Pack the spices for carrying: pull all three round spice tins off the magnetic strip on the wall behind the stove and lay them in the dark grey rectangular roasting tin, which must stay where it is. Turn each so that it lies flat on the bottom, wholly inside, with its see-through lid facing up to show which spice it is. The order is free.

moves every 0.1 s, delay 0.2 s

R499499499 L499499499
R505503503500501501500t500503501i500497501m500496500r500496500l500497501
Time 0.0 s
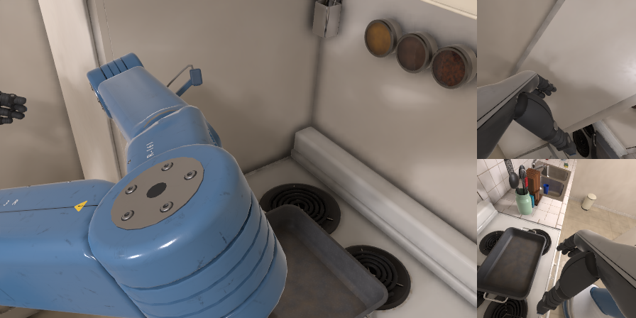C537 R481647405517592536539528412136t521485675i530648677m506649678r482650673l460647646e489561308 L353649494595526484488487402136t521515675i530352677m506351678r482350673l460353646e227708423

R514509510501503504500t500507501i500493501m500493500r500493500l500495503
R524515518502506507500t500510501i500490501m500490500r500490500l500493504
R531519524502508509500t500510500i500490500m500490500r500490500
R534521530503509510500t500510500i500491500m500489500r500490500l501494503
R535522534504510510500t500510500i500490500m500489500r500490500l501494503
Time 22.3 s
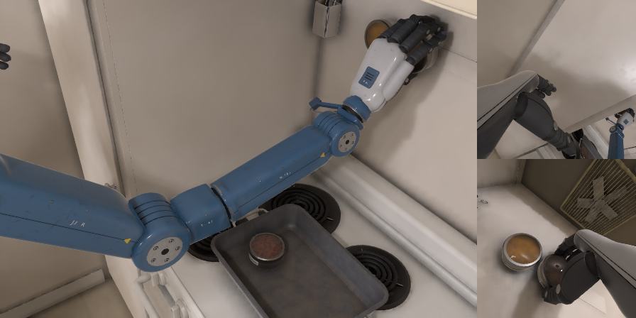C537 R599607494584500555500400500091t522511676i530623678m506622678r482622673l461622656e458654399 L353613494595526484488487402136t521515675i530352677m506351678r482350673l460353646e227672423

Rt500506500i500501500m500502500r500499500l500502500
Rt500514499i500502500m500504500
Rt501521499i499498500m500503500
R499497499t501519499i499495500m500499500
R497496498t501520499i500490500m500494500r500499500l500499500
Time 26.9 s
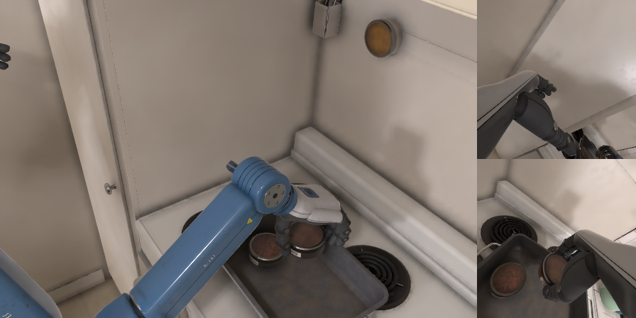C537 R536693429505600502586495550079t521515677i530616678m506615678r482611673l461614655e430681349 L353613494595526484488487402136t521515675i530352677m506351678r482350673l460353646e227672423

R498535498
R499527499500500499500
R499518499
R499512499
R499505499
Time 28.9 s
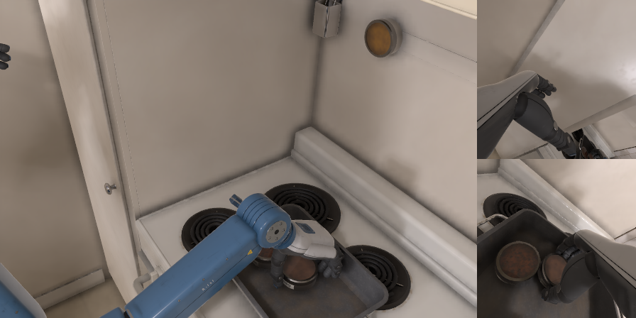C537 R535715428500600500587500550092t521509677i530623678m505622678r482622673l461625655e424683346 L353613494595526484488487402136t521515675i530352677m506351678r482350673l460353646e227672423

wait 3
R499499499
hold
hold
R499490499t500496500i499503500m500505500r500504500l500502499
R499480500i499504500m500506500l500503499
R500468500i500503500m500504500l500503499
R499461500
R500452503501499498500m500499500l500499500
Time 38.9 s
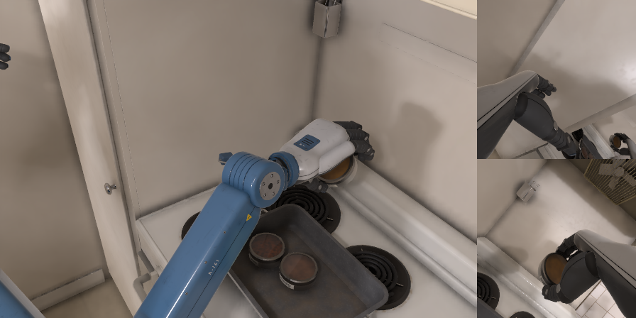C537 R550651442550578537557438555079t523515676i530616678m506614677r482610673l461613655e441674328 L353613494595526484488487402136t521515675i530352677m506351678r482350673l460353646e227672423

R494532463487498516500
R494533465487498516500
R495535466487498515500
R496537467488498515500
R496539469488498514500
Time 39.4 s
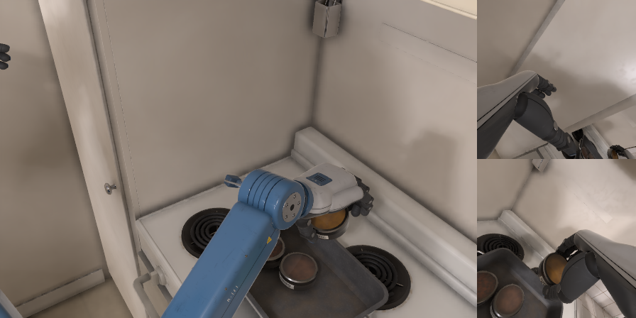C537 R545671422525595519567469567079t522515677i530616678m505615678r482610673l461613655e447665311 L353613494595526484488487402136t521515675i530352677m506351678r482350673l460353646e227672423

R496541471489498513500
R496544474492499510500
R496546478494499507500
R496544486
R498540493499500501500
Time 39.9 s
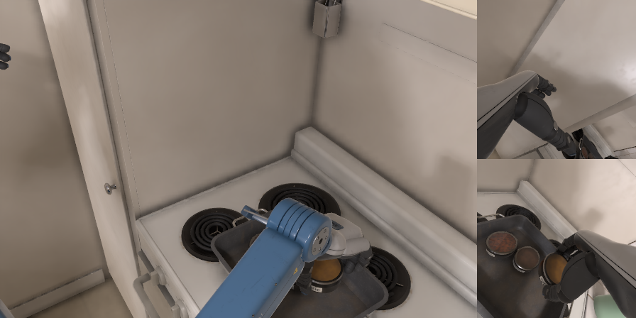C537 R542694407502600502569497573079t522515677i530616678m505615678r482610673l461613655e450659303 L353613494595526484488487402136t521515675i530352677m506351678r482350673l460353646e227672423

R498534498
R499526499
R498518500
R498512499
R499505499
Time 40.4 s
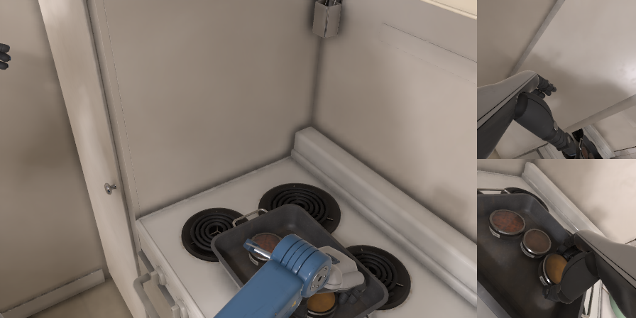C537 R541713404499600500568500573079t522515677i530616678m505615678r482610673l461613655e445662303 L353613494595526484488487402136t521515675i530352677m506351678r482350673l460353646e227672423

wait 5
R499498499t501509500i499494500m500498500
Rt500499500i500499500m500499500
Ri500501500m500501500r500501500l500501500
hold
R499497500t500501500i500501500m500502500r500502500l500502500
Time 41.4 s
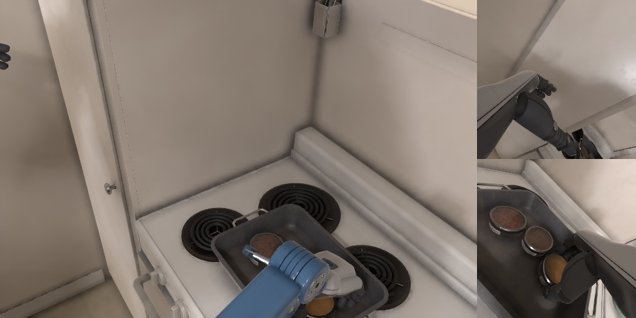C537 R541715404500600500568499573080t522514677i530616678m505615678r482610673l461613655e444663303 L353613494595526484488487402136t521515675i530352677m506351678r482350673l460353646e227672423

Rt500499500i500501500m500502500r500502500l500502500
Rt500496500i500505500m500505500r500506500l500506500
Rt500495500i500506500m500506500r500509500l500508500
R499499499t500498500i500504500r500510500l501507500
Ri499501500r500507500
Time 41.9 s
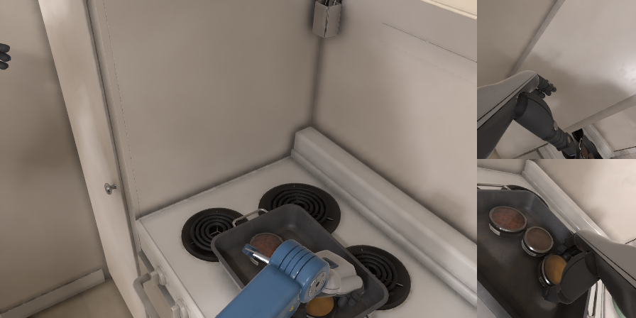C537 R541715404500600500568500573086t522511677i531619678m505618678r482613673l461616655e444663303 L353613494595526484488487402136t521515675i530352677m506351678r482350673l460353646e227672423

Rt500501500
R499497499t500499500i500501500m500502500r500503500l500504499
R499492499t500497500i500504500m500504500r500504500l500505499
R499485499
R499475499l500503499
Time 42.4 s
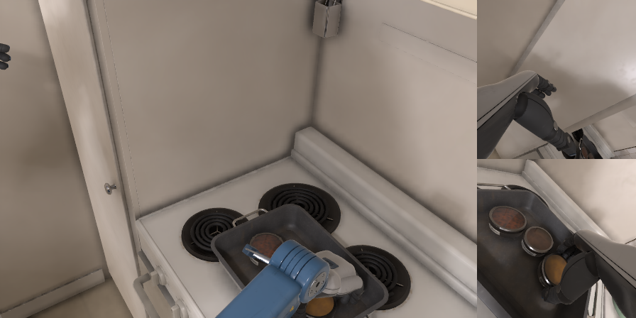C537 R541715404500600500568500573092t522509677i530623678m505623678r482624673l462624655e444663303 L353613494595526484488487402136t521515675i530352677m506351678r482350673l460353646e227672423

R498466499
R498457499501500499500
R497451498503500498500l500499501
R496448496507500494500l500498501
R494450494511500490500l500499501
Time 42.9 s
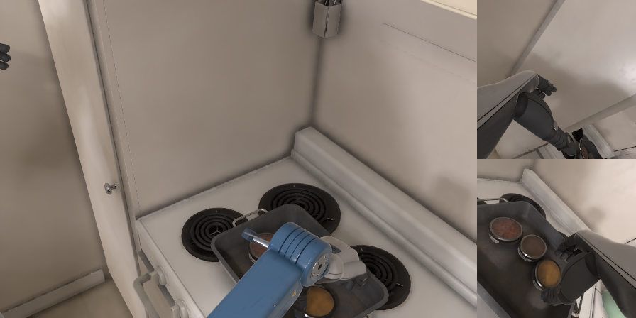C537 R541702404501600501568498573098t522507677i530627678m505626678r482627673l461630654e447660301 L353613494595526484488487402136t521515675i530352677m506351678r482350673l460353646e227672423

R491452491513500488500l500501500
R490454490513500488500
R491459490512500489500e471509492
R492466491510500491500e476507495
R493473492507499495500e485503495
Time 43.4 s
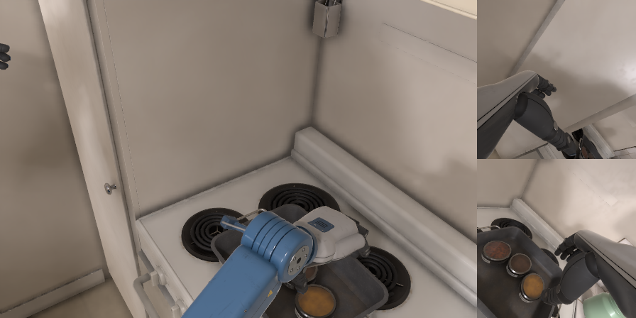C537 R539676402519596519566473570099t521506677i530627678m505626678r482627673l461629654e436662294 L353613494595526484487487402136t521515675i530352677m506351678r482350673l460353646e227672423

R494479494504499498500e495500496
R497488496502500499500e500499498
hold
hold
hold
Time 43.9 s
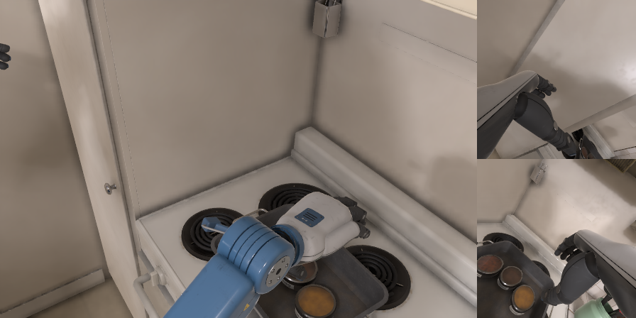C537 R537663399528591530562459567099t521506677i530627678m505626678r482627673l461630654e429664291 L353613494595526484488487402136t521515675i530352677m506351678r482350673l460353646e227672423

hold
hold
R498499499
hold
hold
hold
R499499500
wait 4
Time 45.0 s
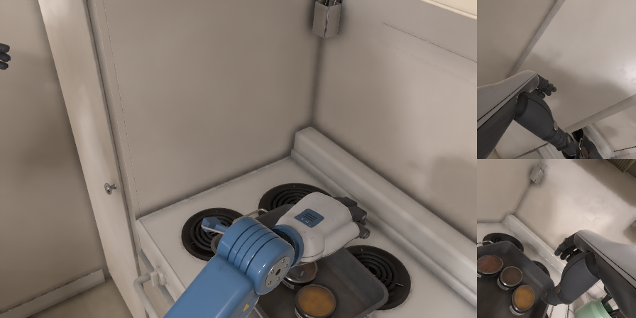C537 R537663399528591530563459567099t521506677i530627678m505626678r482627673l461630654e429664291 L353613494595526484488487402136t521515675i530352677m506351678r482350673l460353646e227672423

hold
hold
hold
hold
hold
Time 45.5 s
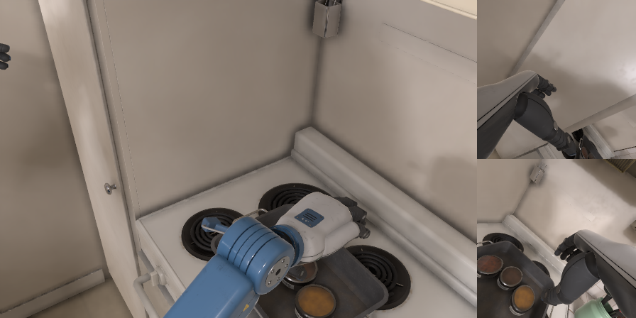C537 R537663399528591530563459567099t521506677i530627678m505626678r482627673l461630654e429664291 L353613494595526484488487402136t521515675i530352677m506351678r482350673l460353646e227672423

hold
hold
hold
hold
hold
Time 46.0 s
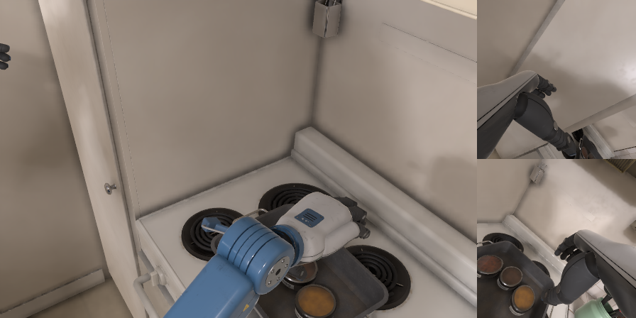C537 R537663399528591530563459567099t521506677i530627678m505626678r482627673l461630654e429664291 L353613494595526484488487402136t521515675i530352677m506351678r482350673l460353646e227672423

done
